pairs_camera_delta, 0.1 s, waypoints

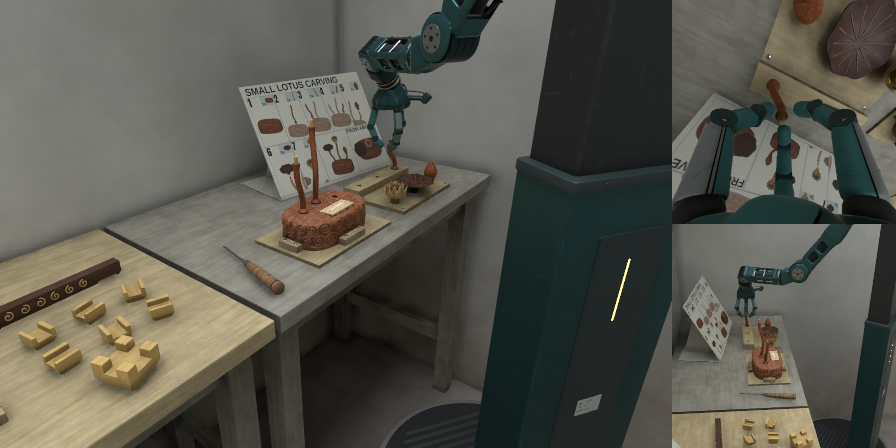R 145 -221 1269, 1 91 42, -67 32 -67, 27, tips 0 -21 153, 19 11 153, -19 11 153. Base. Camera 443, -1 -91 -42

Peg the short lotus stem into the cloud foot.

position x=+0 y=+5 z=+2 rotation rx=+0.1 ry=-0.4 rz=-0.2 grip=-8 thumb thumb_x=+0 thumb_y=+5 thumb_z=+0 index index_x=-4 index_y=-2 index_z=+0 middle middle_x=+4 middle_y=-2 middle_z=+0 | base forward=+0 left=+0 turn_left=+0.0
